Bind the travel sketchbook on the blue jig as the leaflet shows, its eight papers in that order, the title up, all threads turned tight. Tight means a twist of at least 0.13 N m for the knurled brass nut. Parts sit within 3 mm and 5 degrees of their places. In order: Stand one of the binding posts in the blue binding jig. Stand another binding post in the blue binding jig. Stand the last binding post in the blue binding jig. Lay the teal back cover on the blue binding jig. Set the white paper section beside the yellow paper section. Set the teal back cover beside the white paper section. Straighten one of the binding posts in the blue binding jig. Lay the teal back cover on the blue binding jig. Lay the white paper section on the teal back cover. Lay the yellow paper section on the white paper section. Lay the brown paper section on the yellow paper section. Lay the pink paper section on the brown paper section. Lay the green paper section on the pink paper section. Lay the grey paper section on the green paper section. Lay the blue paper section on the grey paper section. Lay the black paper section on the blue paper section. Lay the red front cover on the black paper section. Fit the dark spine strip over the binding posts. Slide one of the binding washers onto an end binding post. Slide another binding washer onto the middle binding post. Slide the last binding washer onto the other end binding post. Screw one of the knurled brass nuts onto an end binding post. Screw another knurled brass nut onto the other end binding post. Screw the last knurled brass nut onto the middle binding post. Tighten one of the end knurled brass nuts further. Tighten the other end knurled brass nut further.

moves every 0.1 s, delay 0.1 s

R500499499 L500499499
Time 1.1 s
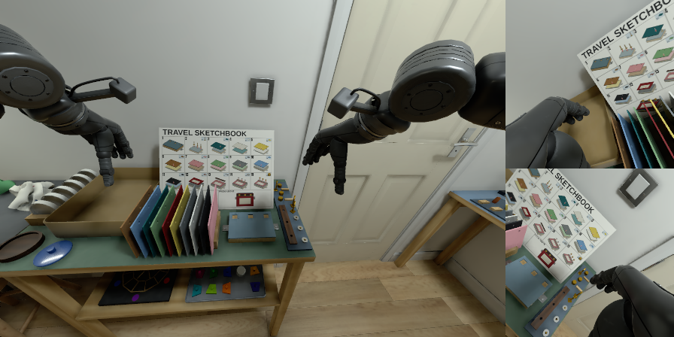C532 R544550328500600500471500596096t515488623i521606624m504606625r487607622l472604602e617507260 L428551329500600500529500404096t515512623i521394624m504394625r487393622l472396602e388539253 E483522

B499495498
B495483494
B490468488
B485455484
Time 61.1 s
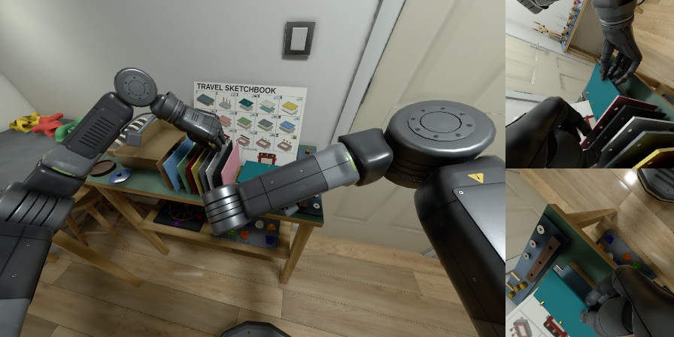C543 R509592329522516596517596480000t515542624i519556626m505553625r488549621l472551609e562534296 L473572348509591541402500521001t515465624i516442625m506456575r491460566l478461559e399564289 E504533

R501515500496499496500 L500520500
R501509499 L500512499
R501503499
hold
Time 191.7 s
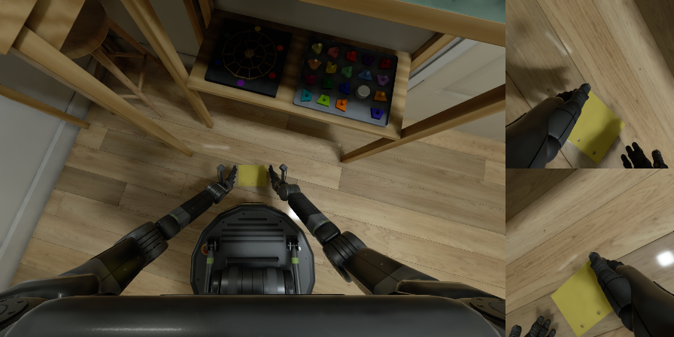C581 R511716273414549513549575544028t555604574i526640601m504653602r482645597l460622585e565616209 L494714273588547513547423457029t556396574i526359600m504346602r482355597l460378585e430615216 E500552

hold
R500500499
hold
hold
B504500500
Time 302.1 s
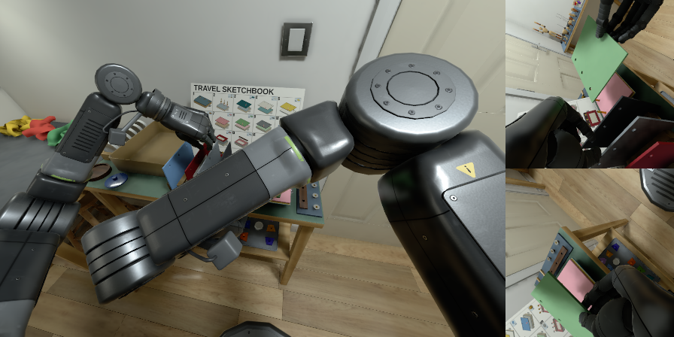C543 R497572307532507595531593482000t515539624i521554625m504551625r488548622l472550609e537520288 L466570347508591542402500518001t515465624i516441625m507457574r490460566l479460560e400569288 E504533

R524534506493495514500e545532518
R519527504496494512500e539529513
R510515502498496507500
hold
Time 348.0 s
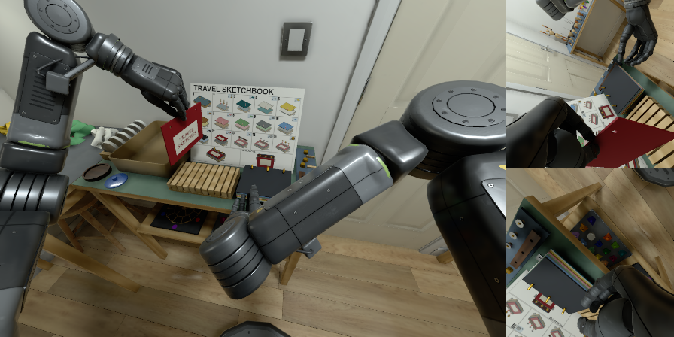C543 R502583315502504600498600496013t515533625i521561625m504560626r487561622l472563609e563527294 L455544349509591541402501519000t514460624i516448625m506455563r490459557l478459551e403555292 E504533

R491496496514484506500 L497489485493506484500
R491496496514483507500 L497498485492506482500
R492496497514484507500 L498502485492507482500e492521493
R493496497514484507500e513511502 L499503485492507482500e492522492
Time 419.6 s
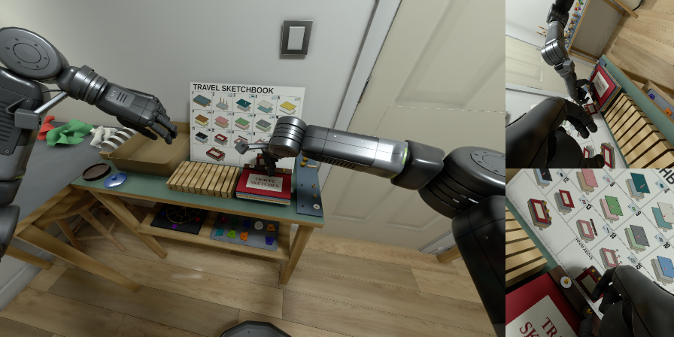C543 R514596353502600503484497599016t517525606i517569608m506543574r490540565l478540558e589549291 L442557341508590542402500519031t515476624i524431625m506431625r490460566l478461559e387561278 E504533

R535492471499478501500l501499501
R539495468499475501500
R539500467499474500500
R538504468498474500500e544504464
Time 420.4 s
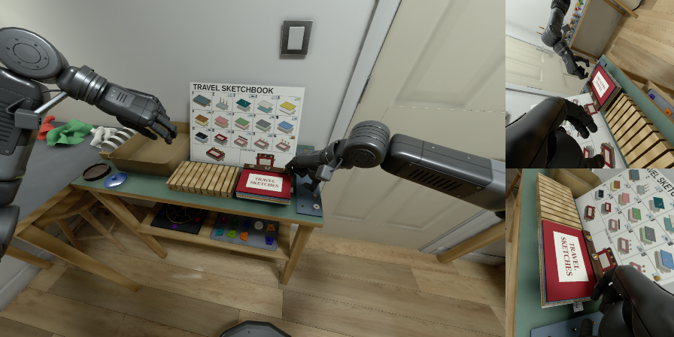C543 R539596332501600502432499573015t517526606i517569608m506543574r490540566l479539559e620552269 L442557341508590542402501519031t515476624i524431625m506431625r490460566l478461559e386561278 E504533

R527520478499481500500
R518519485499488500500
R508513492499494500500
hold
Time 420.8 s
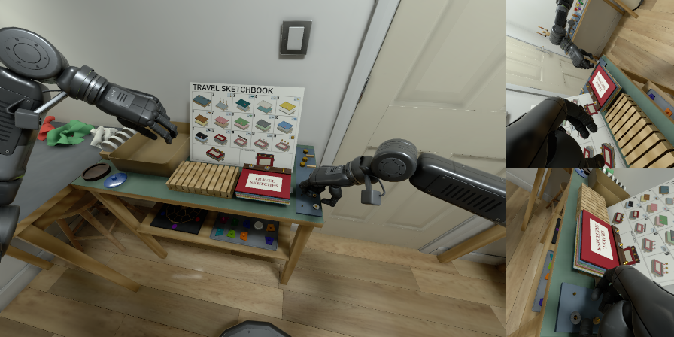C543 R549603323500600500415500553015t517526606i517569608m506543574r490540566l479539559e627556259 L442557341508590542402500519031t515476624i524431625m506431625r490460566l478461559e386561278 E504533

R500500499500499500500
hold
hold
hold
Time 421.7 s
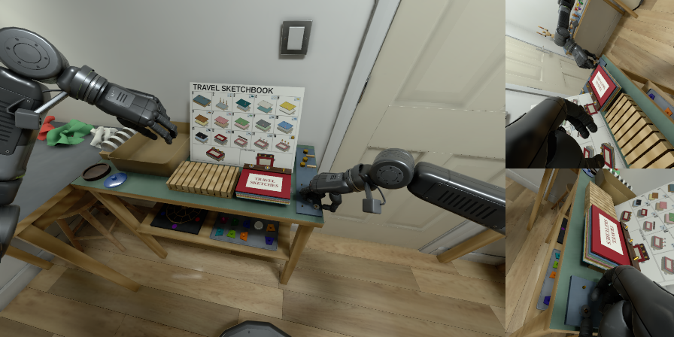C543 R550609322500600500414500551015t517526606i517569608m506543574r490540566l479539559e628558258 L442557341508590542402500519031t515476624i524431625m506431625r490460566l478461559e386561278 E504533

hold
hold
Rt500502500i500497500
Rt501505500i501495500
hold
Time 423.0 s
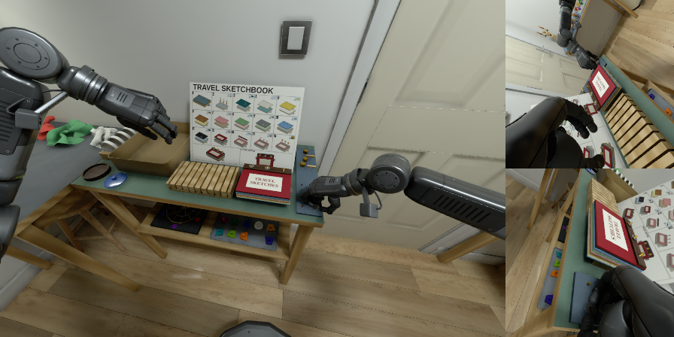C543 R550611322500600500414500551007t518531606i518561608m506543573r490540565l479539559e628559258 L442557341508590542402500519031t515476624i524431625m506431625r490460566l478461559e386561278 E504533

R496476504500502500500m500500497r500500497e497489506
R492468511500504500500m500500497r500500497l501501498e493486513
R483469523500508500500m500500497l500501498e485486524
R475476533500512500500r500501498e477489533
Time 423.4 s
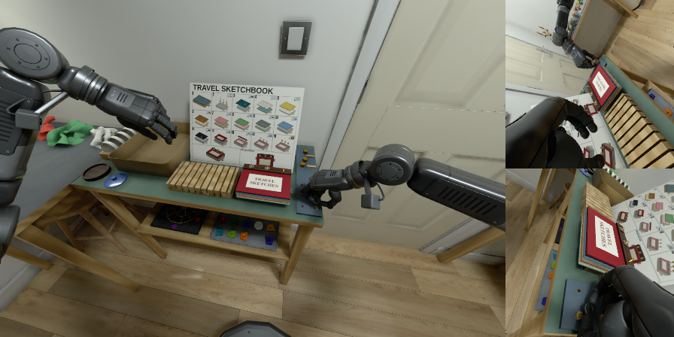C543 R549604324500600500415500553005t518532606i518561608m506544569r490540561l479540556e627556260 L442557341508590542402500519031t515476624i524431625m506431625r490460566l478461559e386561278 E504533

R470481541500514500500
R469482542500515500500
R470483541501514500500
R472485538501514500500
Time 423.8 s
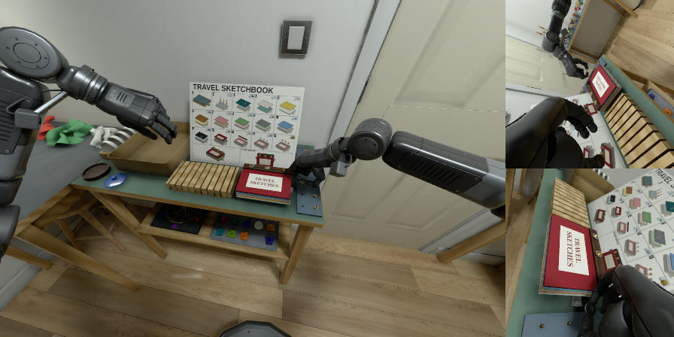C543 R539596338500600499425500567005t518532606i518561608m506543567r490541559l478540554e617552272 L442557341508590542402500519031t515476624i524431625m506431625r490460566l478461559e386561278 E504533

R479493529501511500500
R485501520501508500500
R494504509
R498502503
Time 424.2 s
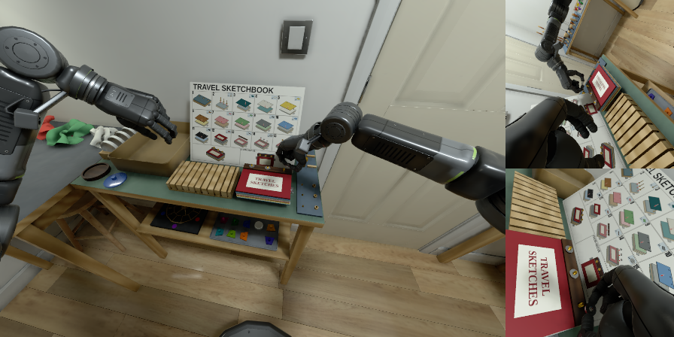C544 R530593350500600500436501577005t518532606i518561608m506543567r490541559l478540554e606550282 L442557341508590542402500519031t515476624i524431625m506431625r490460566l478461559e387561278 E504533

hold
hold
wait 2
R499501498502500501500
R497504496503500502500
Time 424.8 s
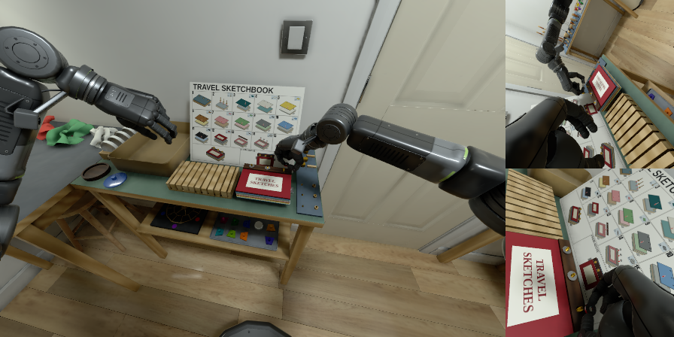C543 R529594351500600500437500578005t518532606i518561608m506543567r490541559l478540554e605550282 L442557341508590542402500519031t515476624i524431625m506431625r490460566l478461559e386561278 E504533

R496506496503500502500
R497505497503500501500
R499502498
hold
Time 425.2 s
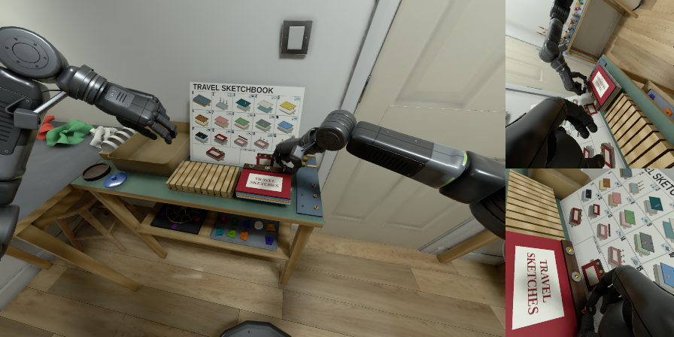C543 R528596351498600504437496578005t518532606i518561608m506543567r490541559l478540554e606552282 L442557341508590542402500519031t515476624i523431625m506431625r490460566l478461559e386561278 E504533

hold
hold
R500500499
R500502499
R500504499e499499501
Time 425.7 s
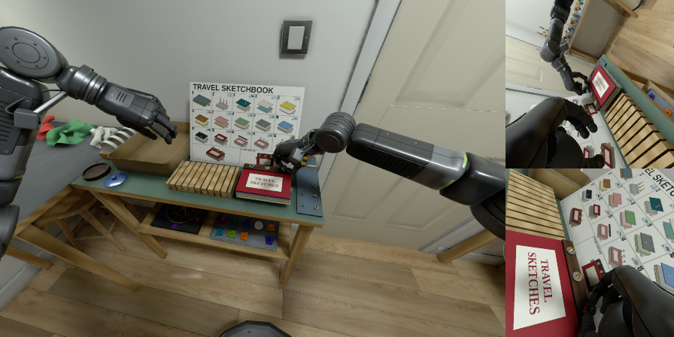C543 R527596350498600505437495578005t518532606i518561608m506543567r490541559l478540554e606552282 L442557341508590542402500519031t515476624i523431625m506431625r490460566l478461559e386561278 E504533

R501505499
R501504499
R501499499
hold
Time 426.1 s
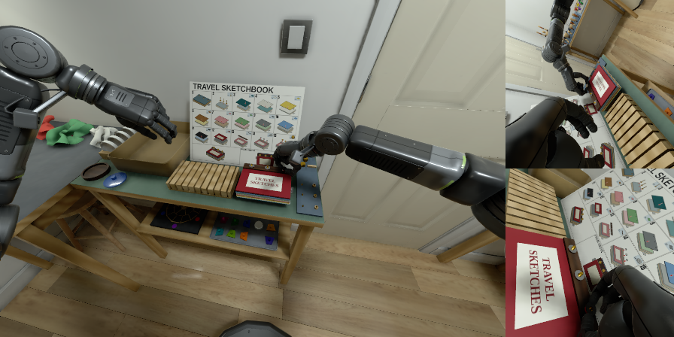C544 R527598350498600505437495578005t518532606i518561608m506543567r490541559l478540554e606552282 L442557341508590542402500519031t515476624i524431625m506431625r490460566l478461559e386561278 E504533

hold
hold
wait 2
Rt500501500m500501499l500500499
Ri500498499
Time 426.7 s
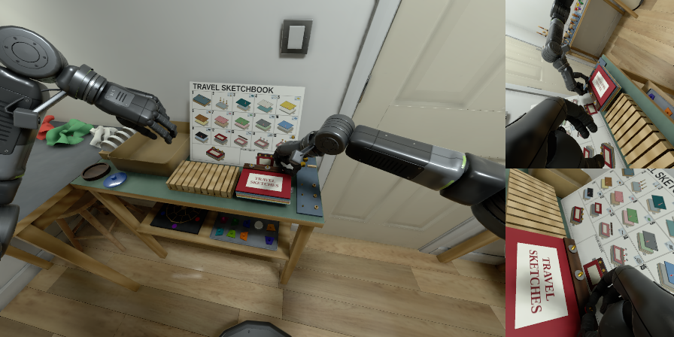C544 R527598350498600505437495578005t518532606i518561608m506543567r490541559l478540554e606552281 L442557341508590542402500519031t515476624i524431625m506431625r490460566l478461559e386561278 E504533

Rt500500499i500501500m500499500l500500501
Rt500499500m500499501l500500501
Rt500498500i500501500
Rt500497500i500502500
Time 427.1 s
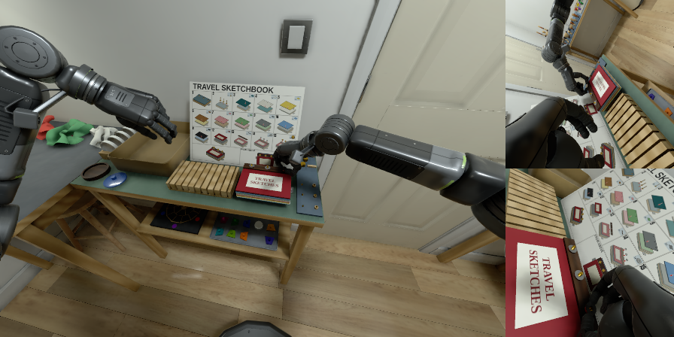C544 R527598350498600505437495578006t518531606i518562608m506543567r490541559l478540554e606552281 L442557341508590542402500519031t515476624i524431625m506431625r490460566l478461559e386561278 E504533

Rt500496501i500504500
Rt499494501i499507500m500500503r500500502l500500502
Rt499494502i499505500m500500505
Rt499495501m500500505
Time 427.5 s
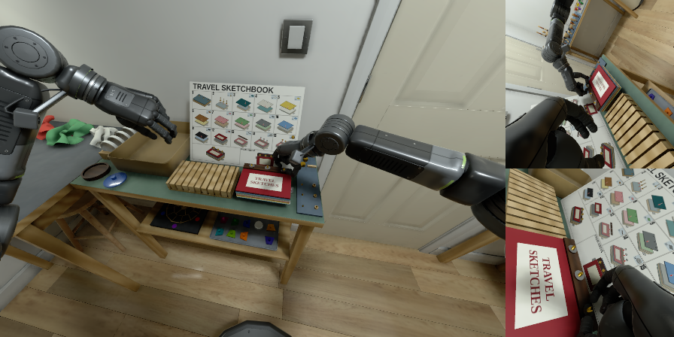C544 R527598350498600505437495578012t518528606i518566608m506543568r490541560l478540555e606552281 L442557341508590542402500519031t515476624i524431625m506431625r490460566l478461559e386561278 E504533

Rm500500504r500500502l500500502
R501494499 L501499499
R501486499r500500502
R503477497r500500502l501500501
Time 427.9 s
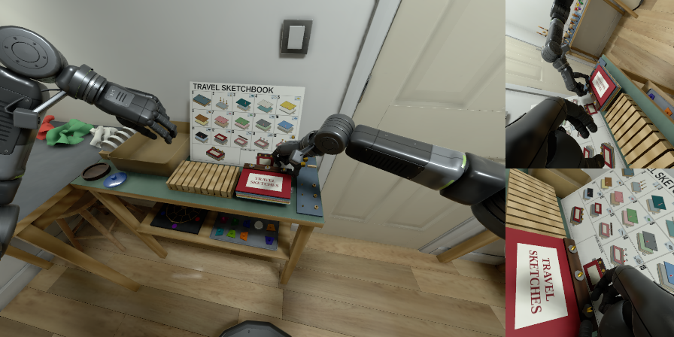C544 R528597350498600504437496578017t517524607i517568608m506543574r490541562l478540557e606552282 L442557341508590542402500519031t515476624i524431625m506431625r490460566l478461559e386561278 E504533

R507472492t500502500
R510473488r500500502l501499502
R512477487l500499501
R509485489r500499501
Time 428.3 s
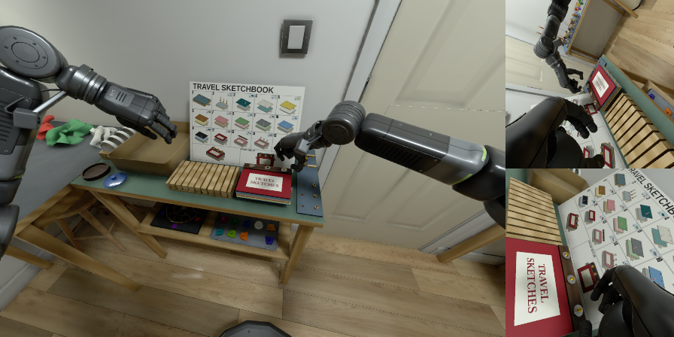C544 R529588348498600505437495578017t517524607i517569608m506543574r490541564l479540559e609548280 L442557341508590542402500519031t515476624i524431625m506431625r490460566l478461559e386561278 E504533

R506493494r500499501
hold
Rt500501500
hold
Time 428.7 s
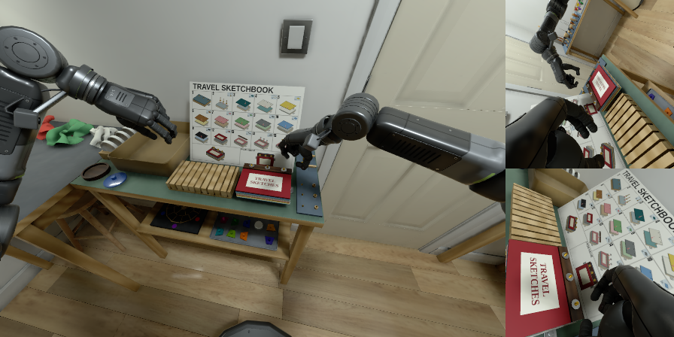C544 R532585346498600505437495578016t517525607i517569608m506543574r490540566l478539559e611547278 L442557341508590542402500519031t515476624i524431625m506431625r490460566l478461559e386561278 E504533

hold
Rt501497505i500504507m499500506
Rt501487514i501516516m499503523
Rt500474517i502529516m499526544
Rt499470511i506530508m500558543
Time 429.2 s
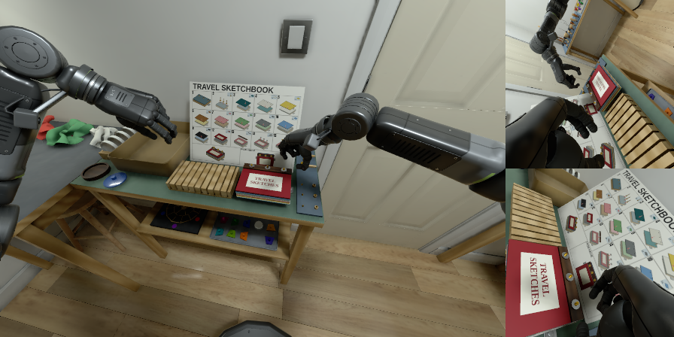C544 R532585346498600505437495578029t518518617i517580621m506543589r490540566l478539559e611547278 L442557341508590542402500519031t515476624i524431625m506431625r490460566l478461559e386561278 E504533

Rt499475502i505517501m501559526
Rt498486499i504506500m502534507
Ri502503500m501514500
hold
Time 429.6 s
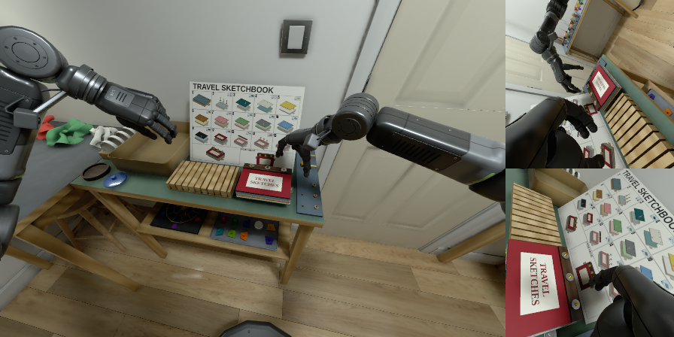C544 R532585346498600505437495578096t516489623i523603625m506602626r490540566l478539559e611547278 L442557341508590542402500519031t515476624i524431625m506431625r490460566l478461559e386561278 E504533

hold
Lt501500500i500499500
Lt518491500i501486501m501494502r500500502
Lt541474491i502464496m501477505r500501518l501501507
Lt550454476i503444485m500448498r496473549l496491531
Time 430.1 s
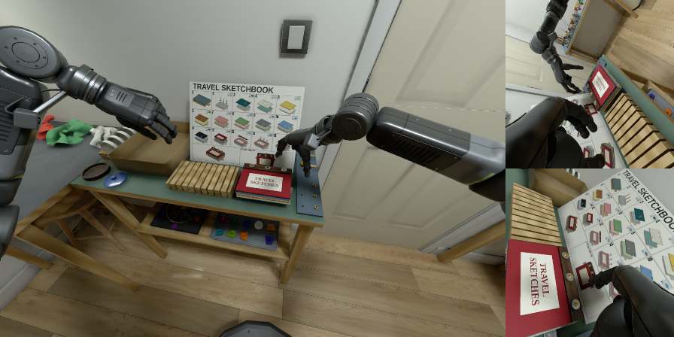C544 R532585346498600505437495578096t515488623i523604625m506606626r490540566l478539559e611547278 L442557341508590542402500519032t519475625i524427626m506429626r490460566l478461559e386561278 E504533

Lt534442460i502446475m498434483r492420545l486453544
Lt503443457i501463476m498447478r492401514l479422521
Lt488462470i500482485r497427487l484428495
Lt487483487i500492493m499489491r500470483l495462484
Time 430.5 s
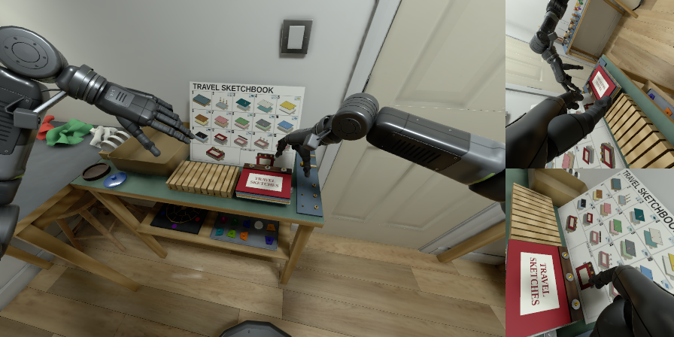C544 R532585346498600505437495578096t515488623i523604625m506606626r490540566l478539559e611547278 L442557341508590542402500519036t571414587i527364605m505361615r483390619l464420606e386561278 E504533

Lt492495499i500497497m499492492r500490492l500487489
Lr500494495l501495495
Li500498498r500495495l501496496
Li500499498
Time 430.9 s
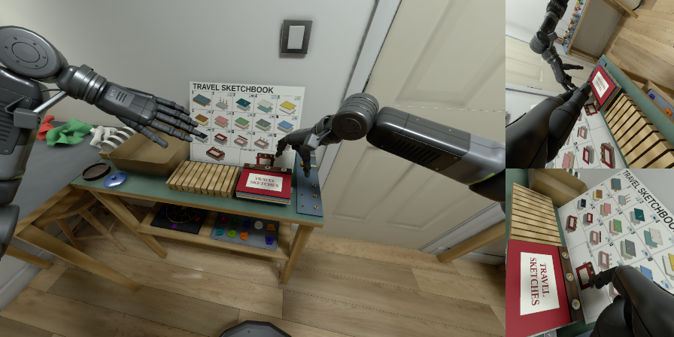C544 R532585346498600505437495578096t515488623i523604625m506606626r490540566l478539559e611547278 L442557341508590542402500519029t557397575i527358599m504347603r482357600l460379587e386561278 E504533

Li500498497
hold
hold
Li500498497
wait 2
R506498503500499500500t500506501i500499500m500499499 L512505494497495499500
R511498507499499500500t500512501i500493500m500493499 L524512489495489498500
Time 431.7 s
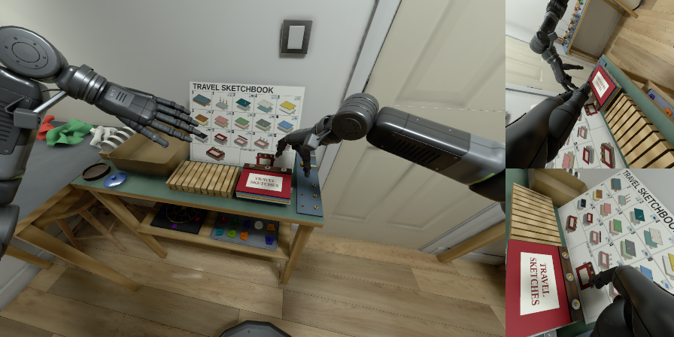C544 R532585346498600505437495578096t515488623i523604625m506606626r490540566l478539559e611547278 L442557341508590542402500519029t556396575i526359600m504347602r483355597l460377585e386561278 E504533

R516497510499499500500t500516501i500489500m500489500 L534519485493485497500
R516498511t500513500m500487500 L538520484492483497500
R517499511500499500500t500513500i501491499m500487500 L539521483491483497500
R517501512t499514500i501488500m500488500 L540521482491482496500
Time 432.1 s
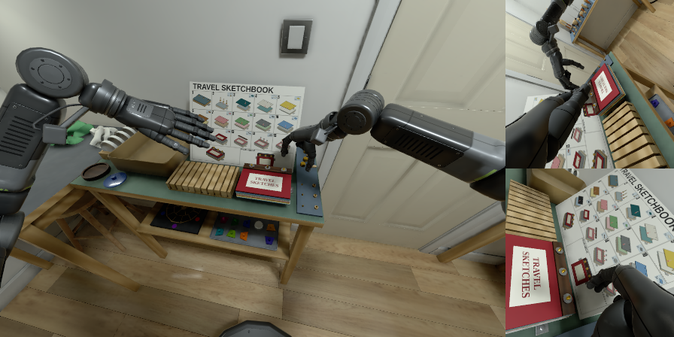C544 R536584349498600504436496577075t516504624i523593625m506595625r490540566l478539559e611547278 L452563336504593535400504502029t556396575i526359600m504347602r483355597l460377585e386564277 E504533

R519503513500498500500t500516500i500487500m500488500 L539522483491483496500
R520505514499498500500t500513500i500487500m500488500e500502500 L539521483491483496500
R521507515t500510500i500488500m500488500 L539522483491482496500
R520506515500499499500t500501500i500489500m500488500 L538521483491482496500
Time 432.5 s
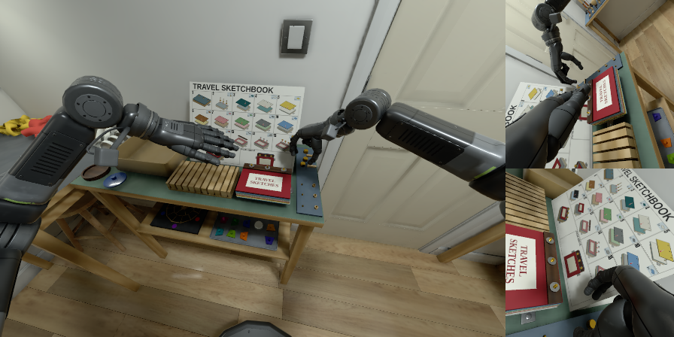C544 R543586354498600503434497575044t515521624i524578625m506580625r490540566l478539559e612549277 L467572330502597524403507478029t556396575i526359600m504347602r483355597l460377585e389568279 E504533

R518507515500499499500t500502500i500495500m500495500 L538522482491482496500
R518506515499498499500t500502500i500496500m500495500 L538522483491483497500
R518507516t500504499i500499499m500499499 L538523483491482497500
R517507517500498500500t500501500i500499500m500498500 L536523484492483497500
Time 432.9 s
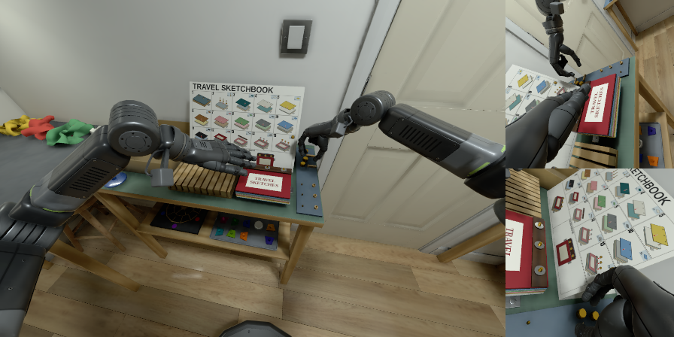C544 R550588361499600502433498574030t515524624i524569625m506570625r490540566l478539559e610550278 L481581323502599513411508455029t556396575i526359600m504347602r483355597l460377585e395572283 E504533

R512508517500499500500t500503500i500499500m500499500 L529526486493486497500
R507508518500499500500t501508498i499496499m500496499r500501498l501500498 L521529490495490497500
R502509519499499499500t500501500i499500500m500499500r499500500l501500500 L510530494
R500509520t500497500i500501500 L503530497e498514492
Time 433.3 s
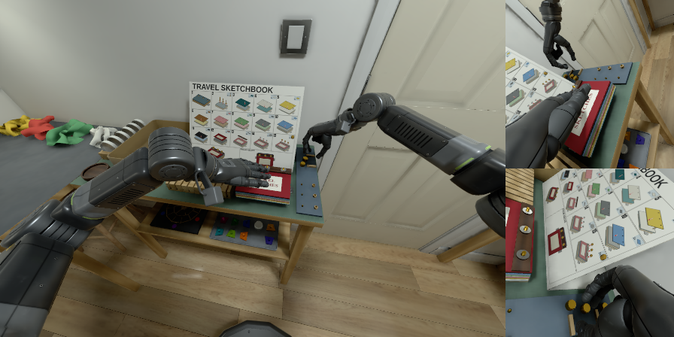C544 R555592367499600501432499573023t515529624i524566625m506567625r490540566l478539559e607552281 L493591318503600504421505438029t556396575i526359600m504347602r483355597l460377585e402578287 E504533

R499509518500499499500t499495501r500500501 L500524499500500500500e496509493
R499509515500499500500 L499517499
R498509511 L500512499
R497509508 L500510499
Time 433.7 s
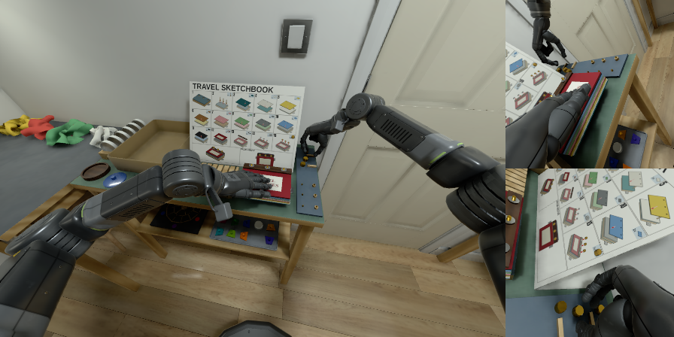C544 R555596375500600500431500572026t515527624i524567625m506567625r490540566l479539559e600554286 L494601317504600503422505437029t556396575i526359600m504347602r483355597l460377585e402582285 E504533

R496508506 L500507499i501498497m500499499
R496508506 Li501498497m501500499
R498505504 Li501498497
R499502501500499500500 Li501498497m501502502
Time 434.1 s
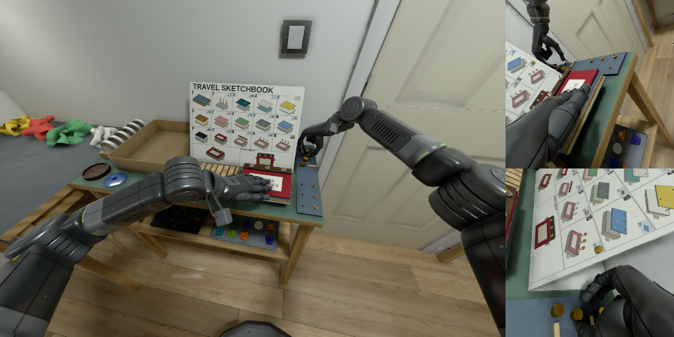C544 R554599378499600500431500572026t515526624i524567625m506567625r490540566l479539559e595556288 L494603318505600505422507437031t556396575i526358599m504344599r483355597l460377585e401584283 E504533

Lm501502502
L500502499i501498496m500503503
Li501498496m500502501
L500503499i501498495m500503502
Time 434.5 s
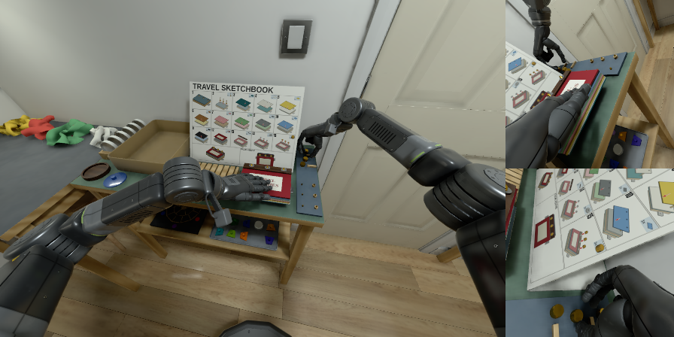C544 R554600378499600499430500571026t515526624i524567625m506567625r490540566l479539559e594556289 L494603318506600505423508437030t556396575i527358599m504345601r483355597l460377585e401584283 E504533

L499505499m501502500
L499506499i500497495m501503501
L499505499i500500501m501503502
L500504499m500505506
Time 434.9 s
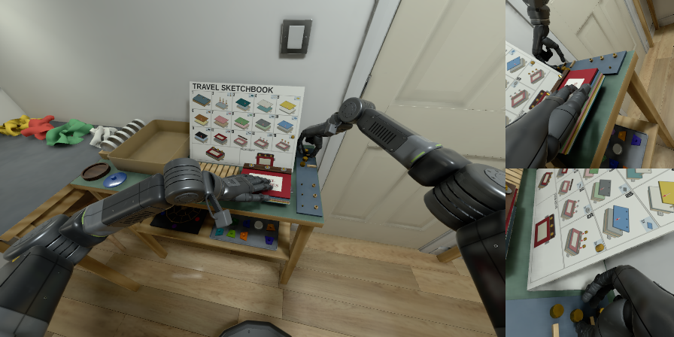C544 R554600378499600499430500571026t515526624i524567625m506567625r490540566l479539559e594556289 L494604318506600505422508437033t556396575i527355593m504344596r483354596l460377585e400584283 E504533

Lm500506507r499502502
Lm500506508r499502503
Li499502502m501507508
Li499502503m501507508r500503503
